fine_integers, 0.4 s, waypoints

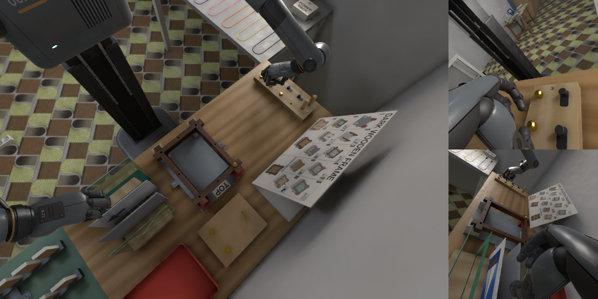R 455 -257 245, 0 1 -100, 34 94 1, 31, tips 17 23 123, 26 70 125, 6 70 124, -13 40 67. L 424 506 44, -2 -3 -100, 77 64 -3, 13, tips 17 -26 107, 26 -67 109, 6 -44 75, -13 -40 66. Base. Camera 697 -61 805, -23 26 -94, 67 74 4
45538,-25749,24533,-5379,-30942,-171,3056,1683,2332,12342,2565,7029,12460,560,7046,12415,-1309,4024,6726,42443,50556,4393,-13295,-28452,577,1251,1686,-2615,10744,2575,-6671,10939,560,-4361,7484,-1310,-4016,6642,0,0,0

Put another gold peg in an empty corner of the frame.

45529,-25770,24531,-5378,-30941,-174,3026,1690,2397,12355,2560,7086,12479,560,7053,12412,-1311,4030,6751,42571,50426,1637,-13388,-28301,491,1318,1692,-2606,10746,2550,-6719,10929,560,-4362,7496,-1320,-4065,6579,7,0,0
